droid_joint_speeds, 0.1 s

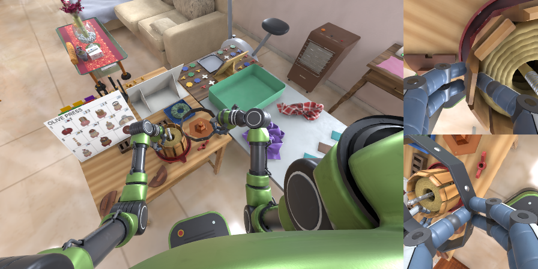R joints 16 -6 128 52 -84 127, 487 -203 1102, 30 23 -92, -60 -71 -37, 0, tips 0 -7 145, 12 7 146, -12 7 146. L joints -12 14 82 22 -70 137, 572 84 925, -6 8 -99, 61 -78 -10, 8, tips 0 12 144, 12 -12 146, -12 -13 146. Torso joints 767. Base. Camera 98 -19 1757, 49 -14 -86, -28 -96 0

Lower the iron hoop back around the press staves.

[0.00, 0.00, 0.00, 0.00, 0.00, 0.00, 1.00, 0.000, 0.000, 0.000, 0.000, 0.000, 0.000, 0.000, 0.000, 0.000, 0.00, 0.00, 0.00, 0.00, 0.00, 0.00, 1.00, 0.000, 0.109, 0.040, 0.000, -0.100, 0.040, 0.000, -0.090, 0.040, 0.000, 0.000, 0.000, 0.00]
